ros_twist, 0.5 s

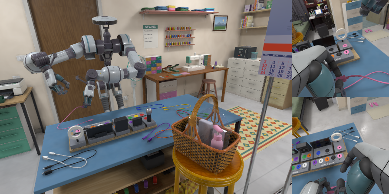R 679 -459 262, -7 66 -75, 82 -39 -43, 8, tips 24 38 133, 26 79 135, 8 54 93. L 657 -373 109, 2 -35 -94, -100 0 -2, 0, tips 24 -43 133, 27 -70 136, 9 -56 79. Base. Camera 1830 -459 576, -84 42 -35, 46 89 -4

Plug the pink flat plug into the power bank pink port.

right_twist: {linear: {x: -0.005, y: 0.056, z: -0.051}, angular: {x: 0.01, y: 0.19, z: -0.17}}
right_gripper: {position: 0.008}
right_thumb: {thumb_x: 0.000, thumb_y: 0.000, thumb_z: 0.000}
right_index: {index_x: 0.000, index_y: 0.000, index_z: 0.000}
right_middle: {middle_x: 0.000, middle_y: 0.000, middle_z: 0.000}
left_twist: {linear: {x: 0.040, y: -0.051, z: 0.142}, angular: {x: -0.84, y: 0.44, z: -0.19}}
left_gripper: {position: 0.000}
left_thumb: {thumb_x: 0.000, thumb_y: 0.000, thumb_z: 0.000}
left_index: {index_x: 0.000, index_y: 0.000, index_z: 0.000}
left_middle: {middle_x: 0.000, middle_y: 0.000, middle_z: 0.000}
cmd_vel: {linear: {x: 0.000, y: 0.000}, angular: {z: 0.000}}
